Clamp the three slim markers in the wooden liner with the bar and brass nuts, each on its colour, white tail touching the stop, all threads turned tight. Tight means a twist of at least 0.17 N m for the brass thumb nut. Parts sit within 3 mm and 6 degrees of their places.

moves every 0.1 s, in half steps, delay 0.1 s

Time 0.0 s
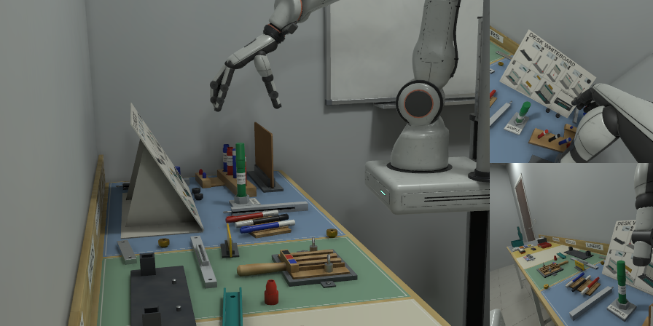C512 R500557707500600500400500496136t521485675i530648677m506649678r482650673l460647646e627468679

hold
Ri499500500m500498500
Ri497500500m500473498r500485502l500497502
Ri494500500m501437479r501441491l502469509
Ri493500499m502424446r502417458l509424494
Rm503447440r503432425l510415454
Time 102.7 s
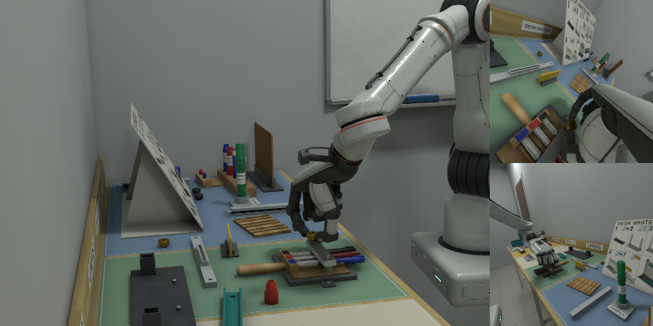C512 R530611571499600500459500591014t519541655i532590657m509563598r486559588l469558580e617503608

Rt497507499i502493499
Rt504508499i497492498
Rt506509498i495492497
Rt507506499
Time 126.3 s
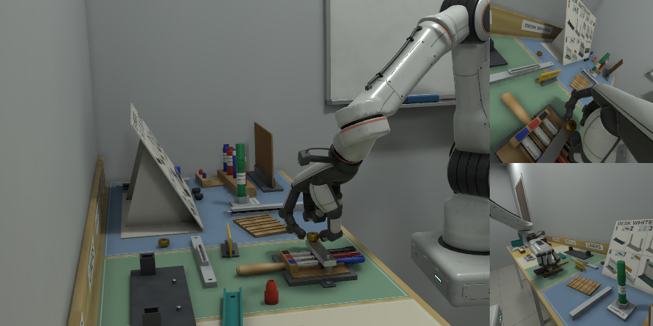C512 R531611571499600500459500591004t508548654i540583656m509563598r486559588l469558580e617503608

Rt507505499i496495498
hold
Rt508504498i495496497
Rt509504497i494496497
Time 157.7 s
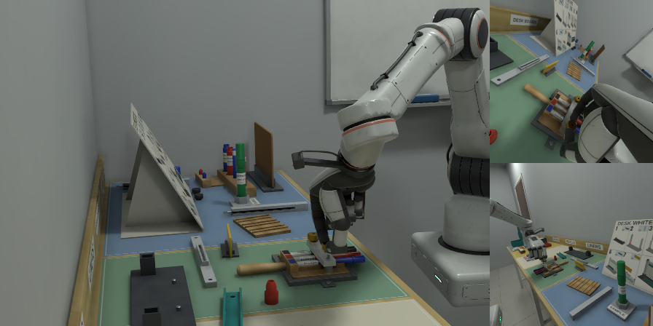C512 R535608545500600500483500599009t525544654i525585656m509563589r485560579l469559572e607510590

R499506502
R501504503
R501502503
R502502501
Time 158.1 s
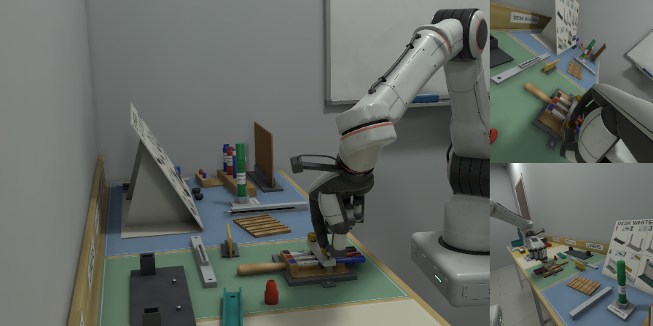C512 R535610545500600499484501599009t525544654i525585656m509563589r485560579l469559572e607510590

R502502501
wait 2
Rt501506498m500500501r500500501l500500501
Rt500499499i500502499m500500502r500499502l500499502
Rt499495500i500505500m500499504r500499503l501499503
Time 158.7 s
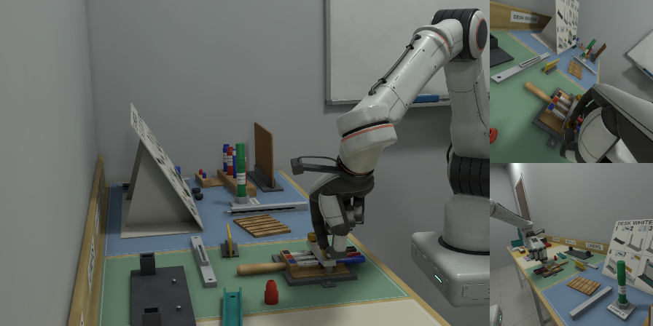C512 R535610545500600499484501599009t525544654i525585656m509563589r486560580l469559573e606510590

Rt496496500i504504500m500499504r500499503
R501500503t491499500i509501500m500500504r500500503l501500502
Rt487503500i513496500l501500502
Rt487506500i511494500m500500502r500500502
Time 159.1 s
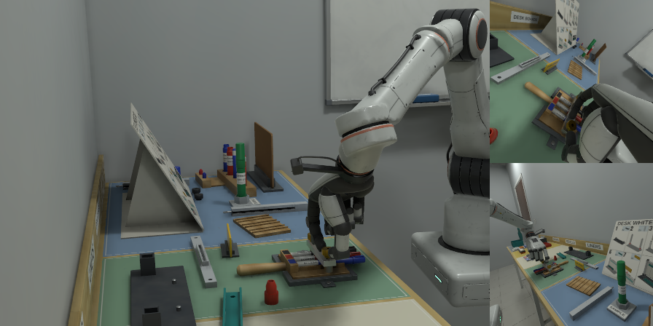C512 R535610545500600499483501599014t518541654i532589656m509563594r486559584l469558576e606510590

Rt494506500i506494500m500500502r500499502l500499502
Rt501508500i499493499
Rt506509499i495492498r500500501
Rt507507499i495493498m500500501r500500501l501500501
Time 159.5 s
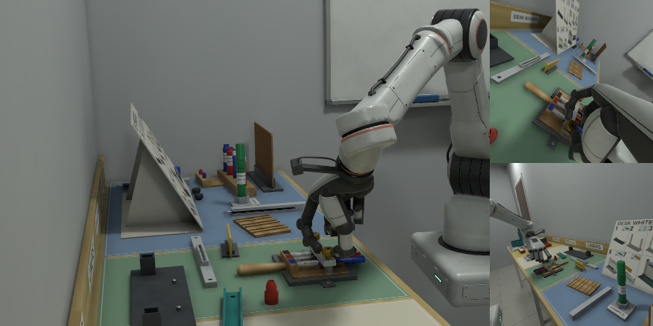C512 R535610545500600499484501599002t510548654i539580656m509563597r486558586l469557578e606511590

Ri496495498
Rt506505498m500500501
Rt507504497i495496497r500500501
Rt509504497i495496497m500500501
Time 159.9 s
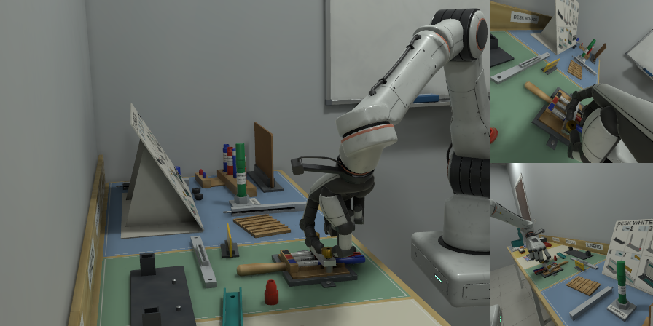C512 R535610545500600499483501599002t512548655i537580656m509563598r486559587l469557579e606510590

Rt510504497i494496497
Rt510505497i494496497
Rt510506497i495495497
Rt508507497i496495497
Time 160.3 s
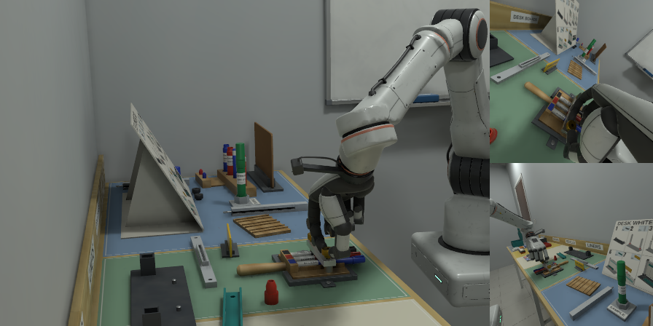C512 R535610546500600499483501599008t520545654i529584656m509563598r486559588l469557579e606510590

Rt504500500i497501500
Rt502498500i499503500
Rt501496500i500505500
Rt498497499i502503499
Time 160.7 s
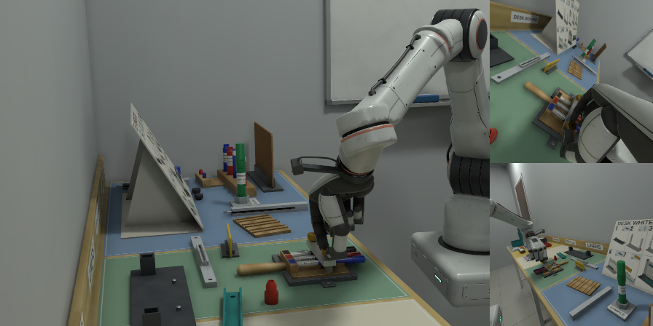C512 R535610545500600499483501599011t525542655i525587657m509563598r486559588l469557579e606510590

Rt493499500i507501500
Rt488502500i512497500
Rt486505500i512495500
Rt491506500i508494500
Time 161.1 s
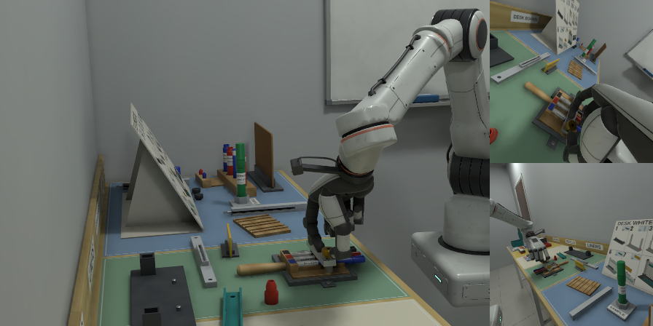C512 R535610545500600499484501599012t515542654i536588656m509563598r486559588l469557579e606511590

Rt498507499i501494499
Rt504509499i496492498
Rt506509498i495491497
Rt506506498i496494498
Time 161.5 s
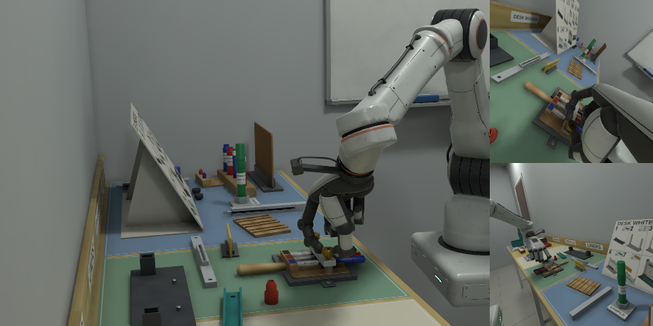C512 R535610545500600499483501599001t510549654i538580656m509563598r486559588l469557579e606511590

Rt507505498i496496498l500500501
Rt508504498
Rt508505498i495496497
Rt509505497i494496497l501500500
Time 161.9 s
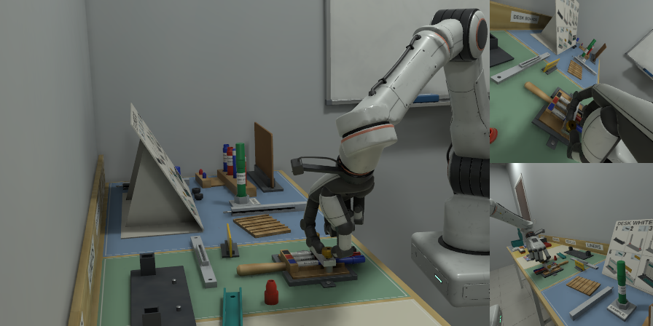C512 R535610545500600499483501599004t514547655i536581656m509563598r486559588l469557580e606510590

Rt510505497i494496497
Rt510506497i495495497
Rt508507497i496495497
Rt507507497
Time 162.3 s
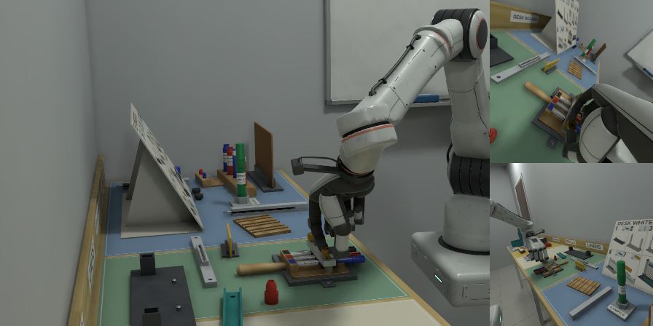C512 R535610546500600499484501599008t522545655i528584656m509563598r486559588l470557580e607510590

Rt503499500i498502500
Rt501496500i499505500
Rt500496500i500505500
Rt495497500i504503500
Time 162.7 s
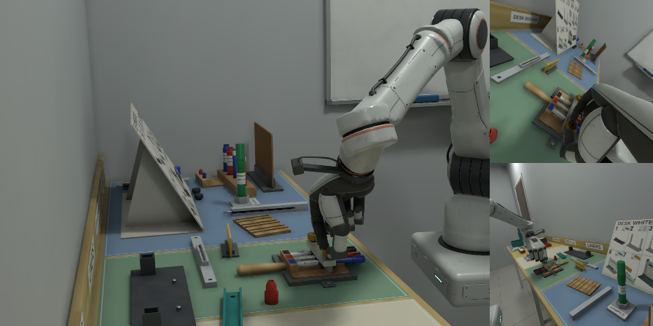C512 R535610545500600499483501599012t525542655i525588656m509563598r486559588l470557580e607510590

Rt490501500i510499500
Rt486504500i513495500
Rt488506499i511494499
Rt495506499i504494499
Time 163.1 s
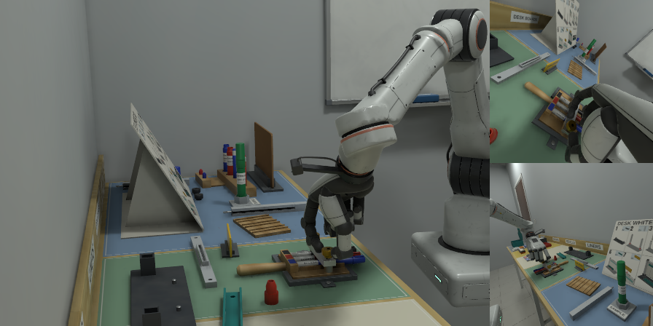C512 R535610545500600499484501599010t512543655i538586657m509563598r486559588l470557580e606511590

Rt502508499i498493499
Rt506509499i495491498
Rt507507499i496493498
hold
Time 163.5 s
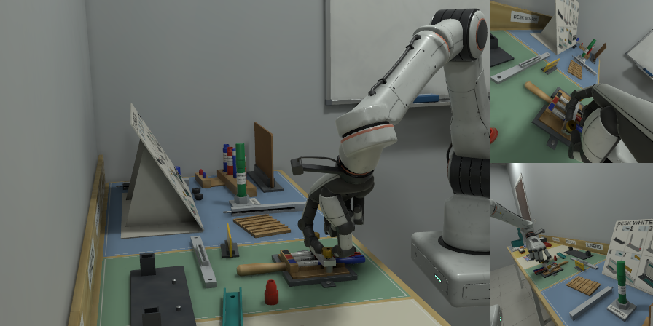C512 R535610545500600499484501599001t511549655i538580656m509563598r486559588l470557580e606511590

Rt507505498i496496498
Rt508504497i494496497
Rt510504497i494497497
Rt510505497i494496497
Rt510506497i495495497
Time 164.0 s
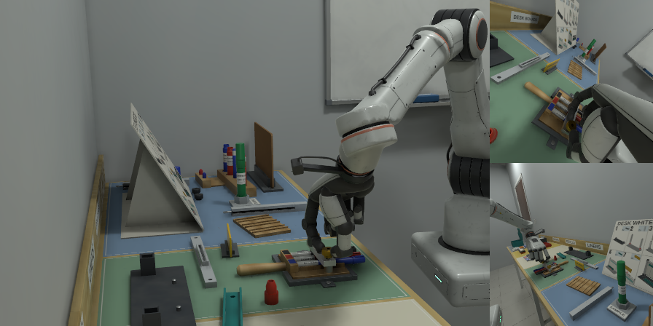C512 R535610545500600499483501599005t515546654i534582657m509563598r486559588l470557580e606510590

Rt509507497i495495497
Rt507507497
Rt503500500i497501500
Rt502497500i499504500
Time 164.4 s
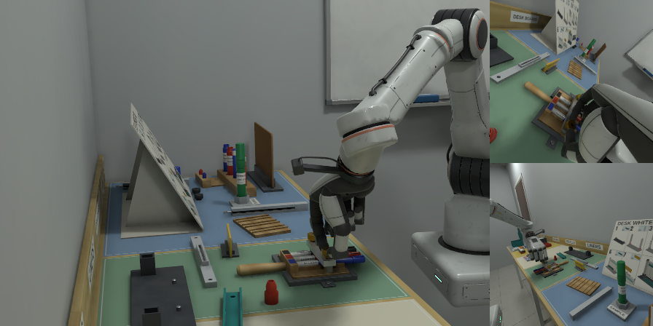C512 R535610546500600499484501599008t523544654i527585656m509563598r486559588l470557580e607510590

Rt501495500i499505500
Rt498497499i503503499
Rt492499500i508500500
Rt487503500i512497500
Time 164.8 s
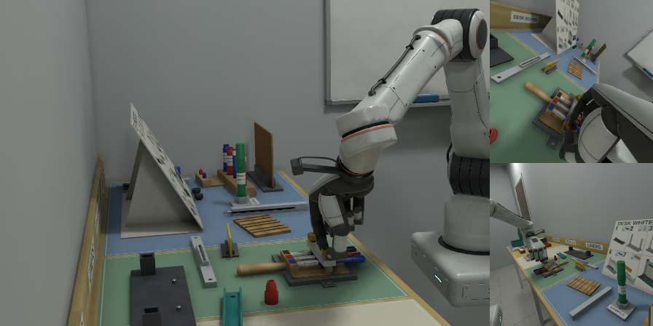C512 R535610545500600499483501599015t524540654i526589656m509563598r486559588l470557580e606511590

Rt487506500i512495500
Rt493506499i507494499
Rt499507499i500493499
Rt505509499i496491498
